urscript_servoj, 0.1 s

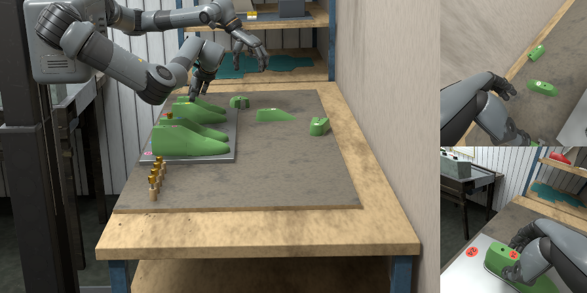R joints 54 3 -62 85 76 -66 -8, 362 259 77, -35 1 -94, -4 100 2, 32, tips 17 21 124, 25 69 125, 6 71 125, -14 43 56. L joints 13 72 -13 118 65 -62 16, 561 320 170, 0 -1 -100, -94 35 0, 74, tips 17 -1 123, 28 -92 125, 6 -92 125, -13 -40 66. Torso joints 716. Base. Camera 610 -1866 634, -7 94 -32, 100 6 -4
servoj([0.9412, 0.0501, -1.0851, 1.4876, 1.3233, -1.1505, -0.1465]) # right
rq_move(170) # right
set_thumb([0.017, 0.021, 0.124]) # right
set_index([0.025, 0.069, 0.125]) # right
set_middle([0.006, 0.071, 0.125]) # right
set_ring([-0.014, 0.043, 0.056]) # right
servoj([0.2259, 1.2540, -0.2250, 2.0634, 1.1370, -1.0880, 0.2850]) # left
rq_move(57) # left
set_thumb([0.017, -0.001, 0.123]) # left
set_index([0.028, -0.092, 0.125]) # left
set_middle([0.006, -0.092, 0.125]) # left
set_ring([-0.013, -0.040, 0.066]) # left
set_torso([0.716])
set_base([0.000, 0.000, 0.0000])

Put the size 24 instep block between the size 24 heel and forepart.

servoj([0.9451, 0.0508, -1.0811, 1.4925, 1.3246, -1.1550, -0.1409]) # right
rq_move(161) # right
set_thumb([0.017, 0.020, 0.124]) # right
set_index([0.025, 0.072, 0.125]) # right
set_middle([0.006, 0.073, 0.125]) # right
set_ring([-0.013, 0.043, 0.056]) # right
set_thumb([0.016, -0.001, 0.123]) # left
set_index([0.027, -0.092, 0.125]) # left
set_middle([0.006, -0.093, 0.125]) # left
set_ring([-0.013, -0.040, 0.067]) # left
set_base([0.000, 0.000, -0.0001])
